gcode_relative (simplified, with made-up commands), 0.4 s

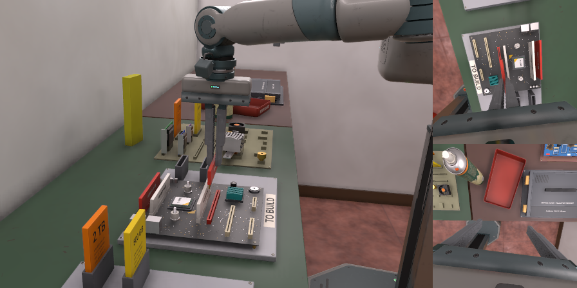R 474 -296 271, 0 0 -100, 0 -100 0, 128. L 473 589 109, 0 0 -100, 99 13 0, 5. Base. Camera 265 1342 411, 25 -91 -33, -96 -27 3

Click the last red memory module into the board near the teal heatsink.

T1 G91 G1 X0.2 Y0.4 Z0.0
T2 G91 G1 X-6.7 Y22.4 Z-32.3 A0.0 B0.0 C0.0 S0.5
